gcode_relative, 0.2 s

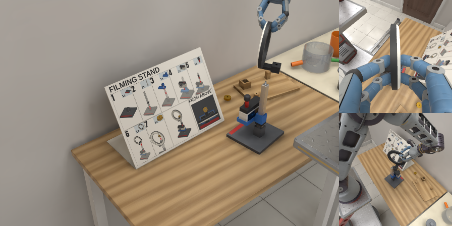R 625 -32 406, -36 63 -69, 84 53 4, 9, tips 18 -12 145, 18 13 145, -18 13 146, -18 -12 145. Camera -223 996 1030, 65 -47 -60, -60 -80 -2

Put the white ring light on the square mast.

G91 G1 X-6.3 Y11.8 Z-1.6 A0.8 B2.2 C-12.9 S0.0
